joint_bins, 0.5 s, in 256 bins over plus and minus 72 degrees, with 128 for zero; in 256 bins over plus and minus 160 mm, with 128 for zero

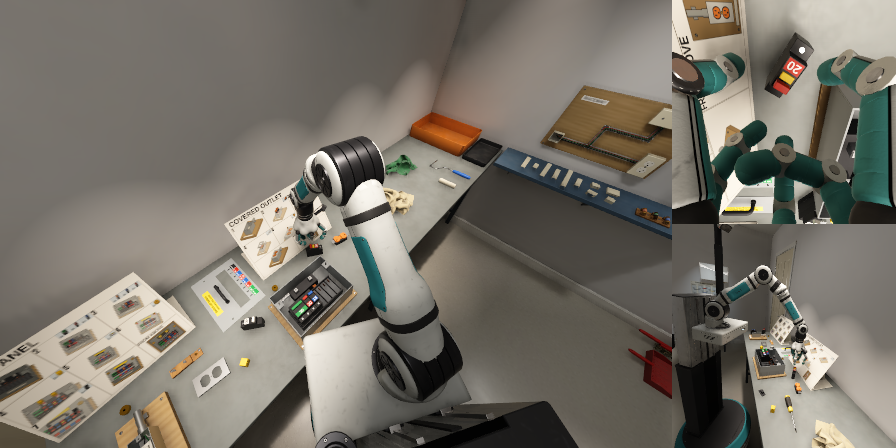R joints -16 43 99 0 39 -144, 592 152 138, 0 0 -100, -94 35 1, 55, tips 0 -61 147, 52 -17 146, -12 -17 93, -14 20 147, -23 -7 147. Torso joints 830. Base. Camera 18 170 921, 62 -15 -77, -23 -97 0

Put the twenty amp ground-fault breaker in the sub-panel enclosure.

128 133 126 128 125 125 88 128 128 128 128 128 128 128 128 128 128 128 128 128 128 128 128 128 128 128
